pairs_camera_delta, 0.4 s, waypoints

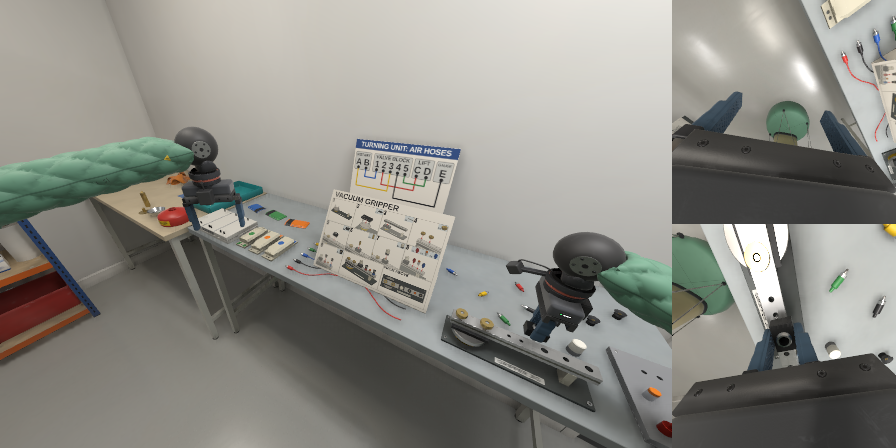R 456 240 509, 1 87 49, 53 -42 74, 27. L -328 -1 631, 0 87 49, 99 -8 14, 110. Base. Camera 571, 0 -87 -50

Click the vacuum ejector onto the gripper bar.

R: position x=-27 y=+5 z=+10 rotation rx=+0.2 ry=-0.2 rz=+0.4 grip=-27 | L: position x=+0 y=+0 z=-1 rotation rx=+0.1 ry=+0.0 rz=-0.1 | base forward=+0 left=+0 turn_left=+0.0
